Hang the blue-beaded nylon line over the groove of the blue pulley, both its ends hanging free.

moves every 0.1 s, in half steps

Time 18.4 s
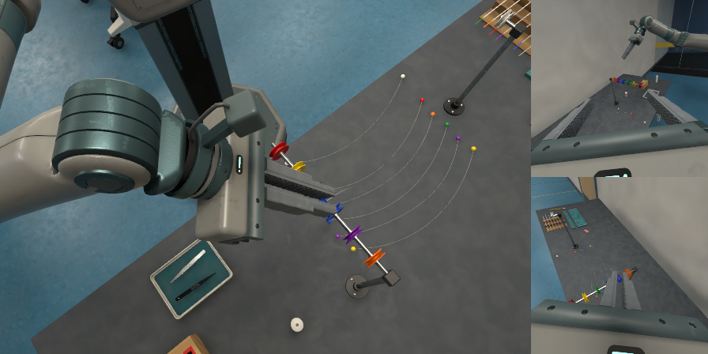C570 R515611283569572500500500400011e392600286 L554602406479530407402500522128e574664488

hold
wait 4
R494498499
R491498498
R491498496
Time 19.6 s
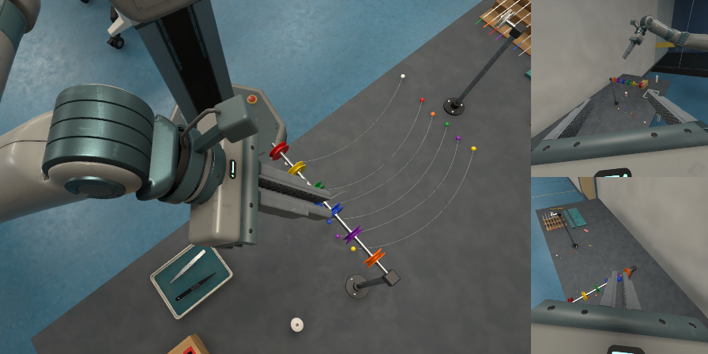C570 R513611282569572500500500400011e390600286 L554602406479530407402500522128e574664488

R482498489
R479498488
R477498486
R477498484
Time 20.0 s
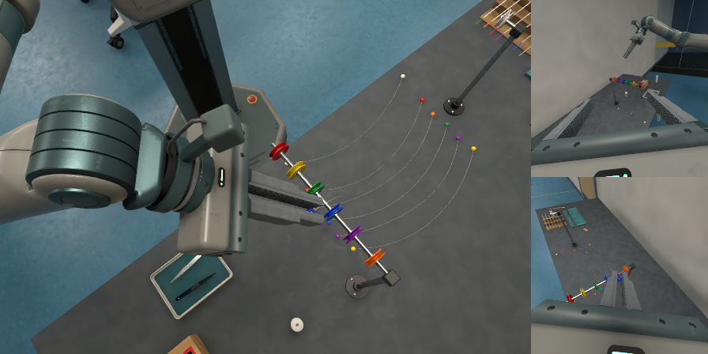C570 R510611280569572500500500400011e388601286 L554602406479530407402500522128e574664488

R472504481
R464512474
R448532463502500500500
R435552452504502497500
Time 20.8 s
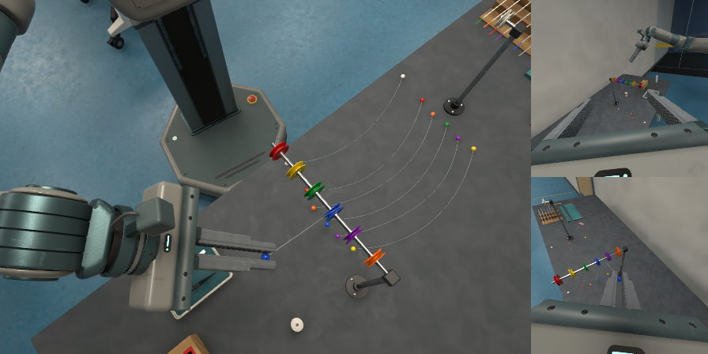C570 R495627267571571501498503400011e371612287 L554602406479530407402500522128e574664488

R458614474507504493500e446572515
R468616480507504493500
R477614488507504495500
R484606493507504495500
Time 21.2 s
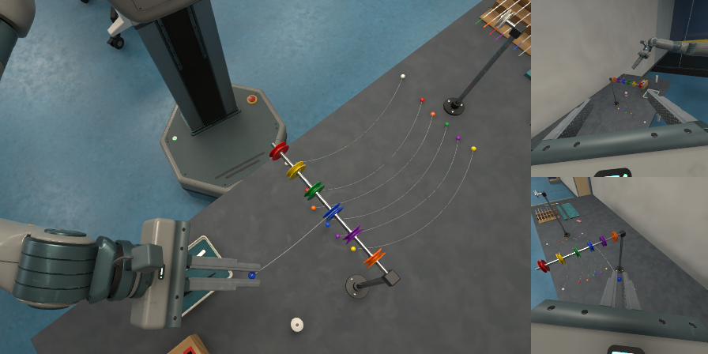C570 R489646263573568502496507400011e363624290 L554602406479530407402501522128e574664488

R492584500
R496558501503502495500
R498532502
hold
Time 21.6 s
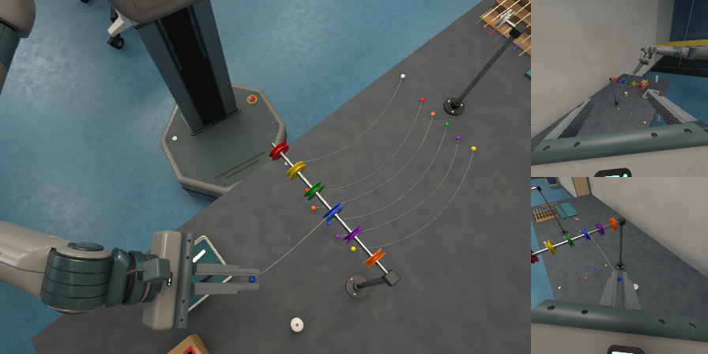C570 R488657263575566503495510401011e360631292 L554602406479530407402500522128e574664488

hold
hold
hold
hold
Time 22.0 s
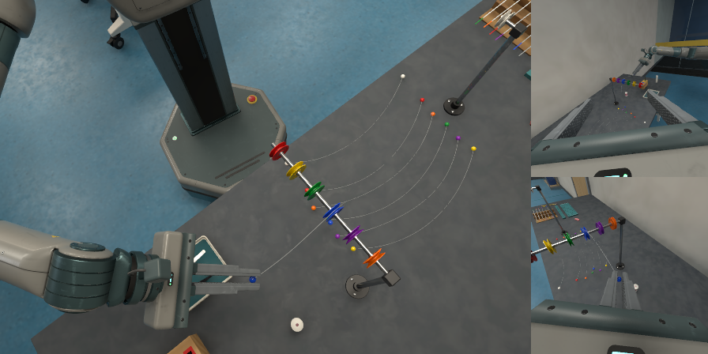C570 R488658263575566503495510401011e360631292 L554602406479530407402500522128e574664488

hold
hold
hold
hold
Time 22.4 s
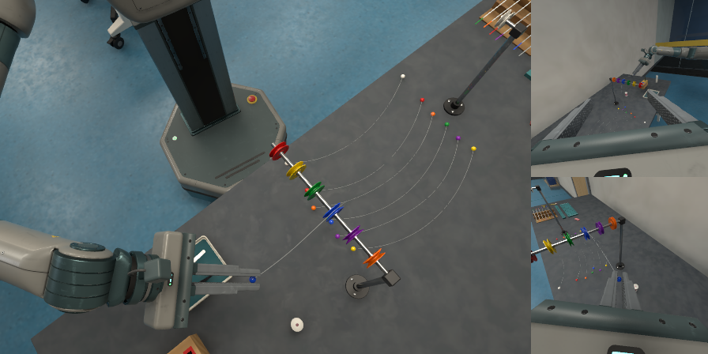C570 R488658263575566503495510401011e360631292 L554602406479530407402500522128e574664488

hold
hold
hold
hold
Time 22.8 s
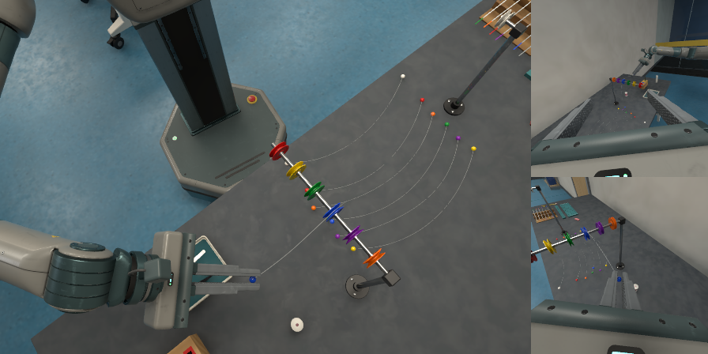C570 R488658263575566503495510401011e360631292 L554602406479530407402500522128e574664488

hold
hold
hold
hold
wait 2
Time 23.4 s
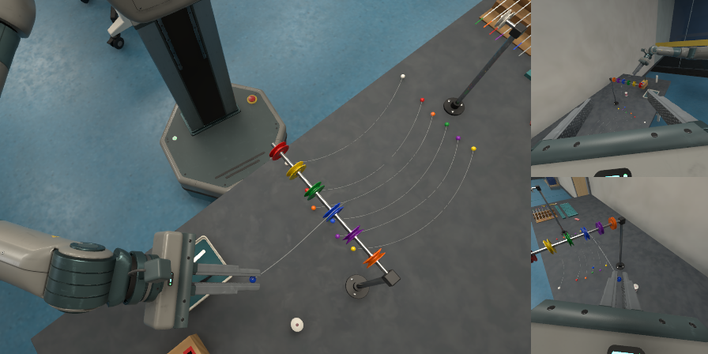C570 R488658263575566503495510401011e360631292 L554602406479530407402500522128e574664488

hold
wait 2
R499512504502502500500
R503532506504502497500
R509566513505504495500
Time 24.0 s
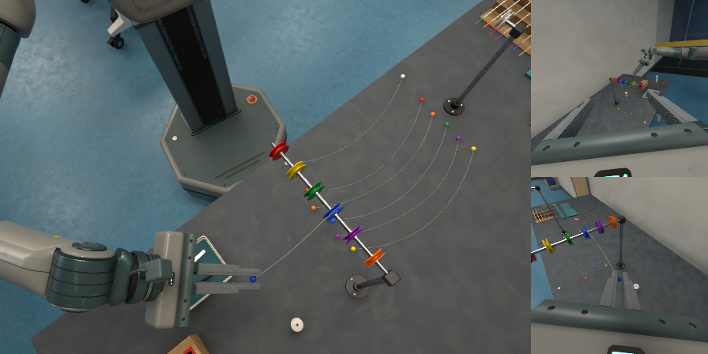C570 R489660263575566503494511401011e360632292 L554602406479530407402500522128e574664488

R516592517507504493500
R525612526507504493500
R535618532509506492500
R547616540509506492500
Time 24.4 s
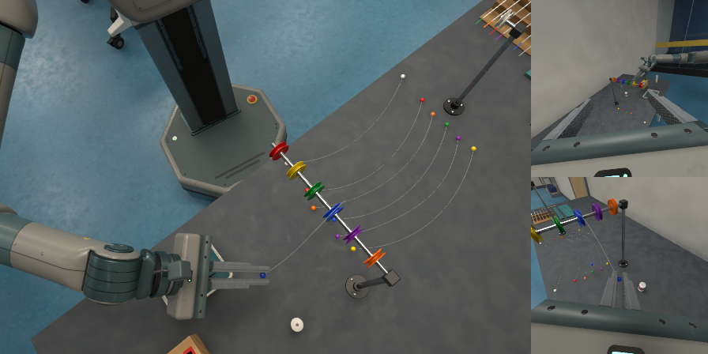C570 R492674265578563503493514401011e361642295 L554602406479530407402501522128e574664488

R552610545509506492500
R552592545507506493500
R547574542507504493529
R535550534
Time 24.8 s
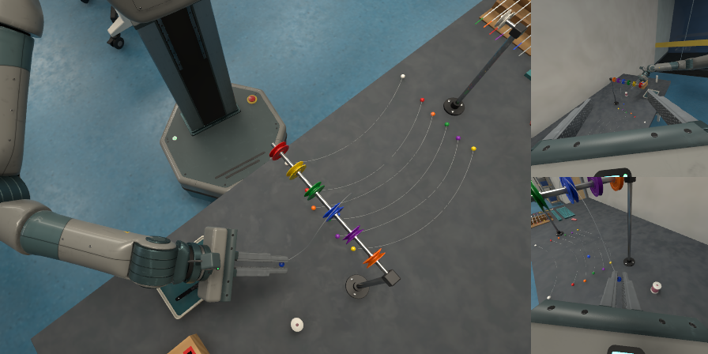C570 R501693273581559504490520402022e366653298 L554602406479530407402500522128e574664488

R523532524503502495500
R513516514
Re506500499
hold
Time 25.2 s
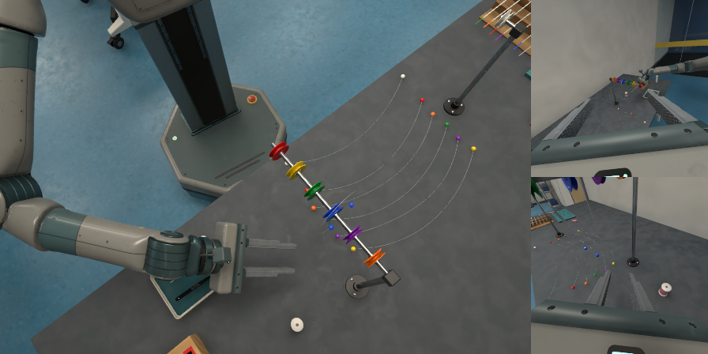C570 R505697276582558504490521403040e368656299 L554602406479530407402500522128e574664488

hold
hold
hold
hold
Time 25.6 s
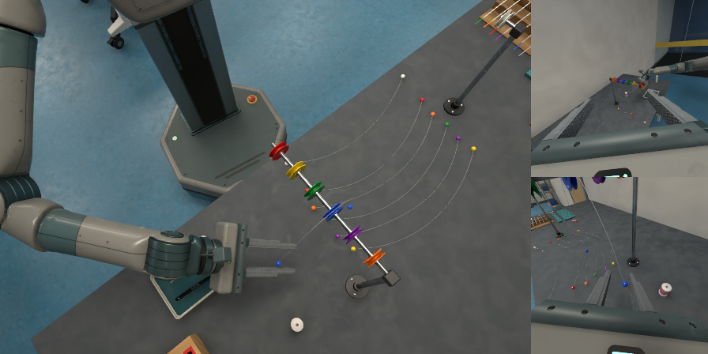C570 R505697276582558504490521403040e368655299 L554602406479530407402500522128e574664488

hold
hold
hold
R485492497498500500500
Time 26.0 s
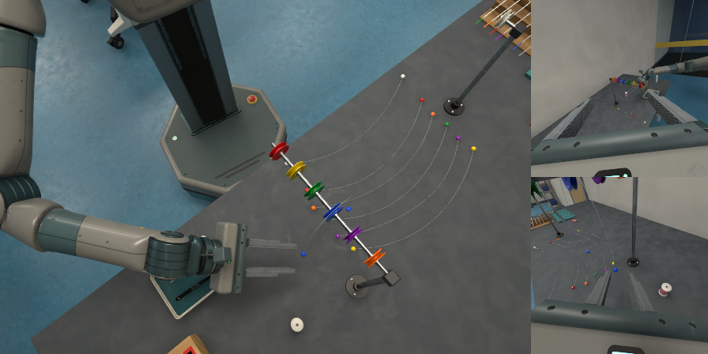C570 R505697276582558504490521403040e368655299 L554602406479530407402500522128e574664488

R470484492496498501500
R440470483494496503500
R417458480493494504500
R395450476491492506500
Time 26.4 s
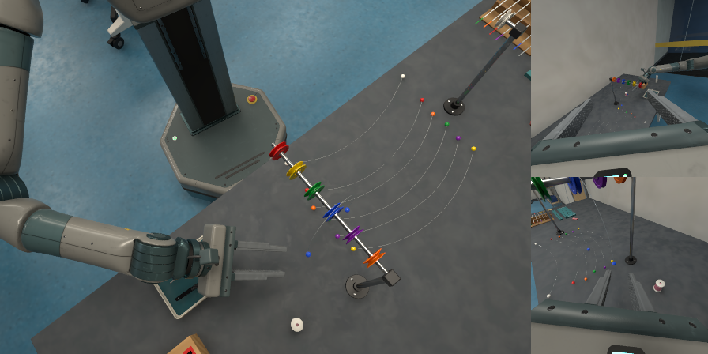C570 R497694274581559504491519402040e362652299 L554602406479530407402500522128e574664488

R389446475489490506500
R394446478489490506500
R405450482491492506500
R428460488493494504500
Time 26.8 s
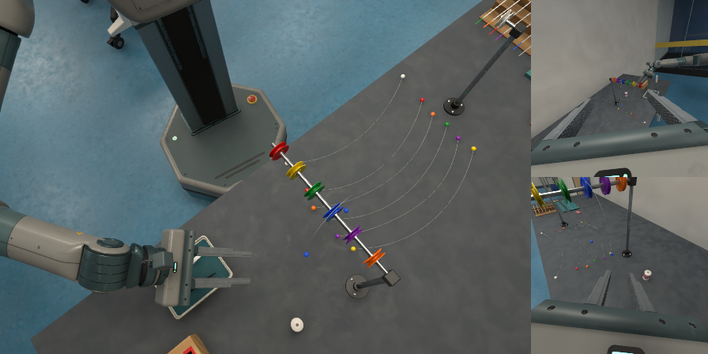C570 R480686270579562504495512401040e349645300 L554602406479530407402501522128e574664488

R450470494496496503500
R473484497
hold
hold
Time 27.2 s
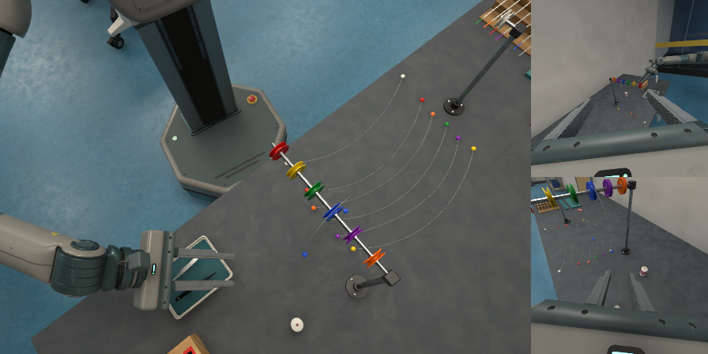C570 R474682269578563504497511401040e344642301 L554602406479530407402501522128e574664488

hold
hold
hold
hold
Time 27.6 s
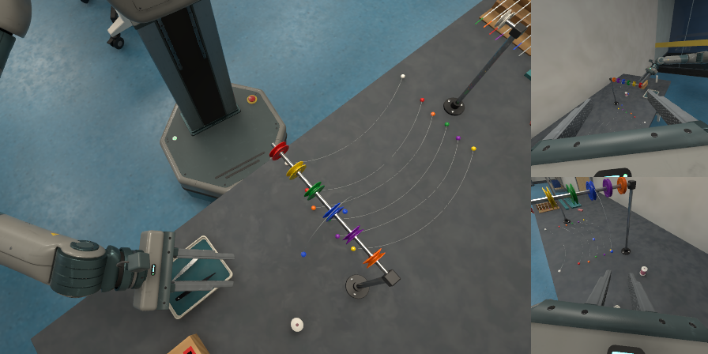C570 R474682269578563504497511401040e344642301 L554602406479530407402501522128e574664488

hold
hold
hold
hold
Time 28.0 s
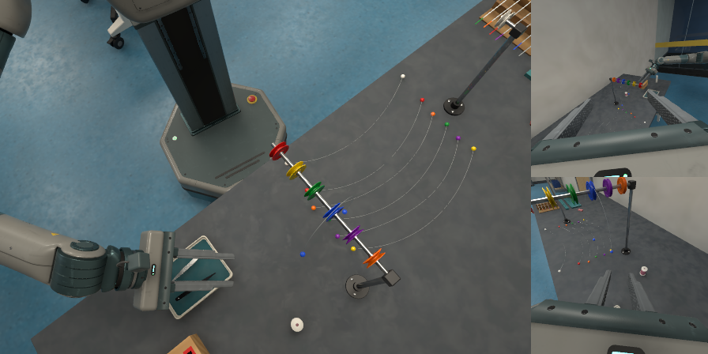C570 R474682269578563504497511401040e344642301 L554602406479530407402501522128e574664488

hold
hold
hold
hold
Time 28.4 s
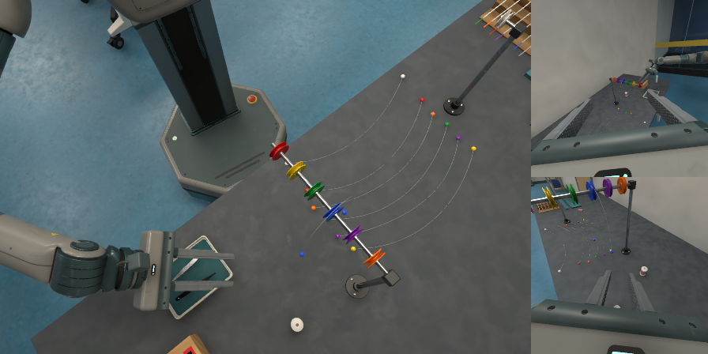C570 R474682269578563504497511401040e344642301 L554602406479530407402501522128e574664488

done
